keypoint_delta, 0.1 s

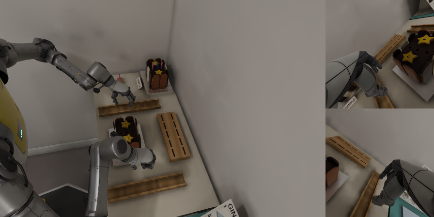R -13 916 467, 0 100 0, 97 0 25, 38, tips 12 13 134, 16 88 135, 7 47 80, -11 43 71. L -141 942 839, 3 100 1, -100 3 1, 57, tips 13 -15 134, 26 -90 136, 6 -87 136, -11 -44 71. Base. Camera 1105, 6 75 65, 100 -8 0

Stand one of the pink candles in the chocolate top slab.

R500500500t500500500i500501500m499500500r500500500 L490509554518500499483501500t501491500i500511500m500511500r500500499 B500500500
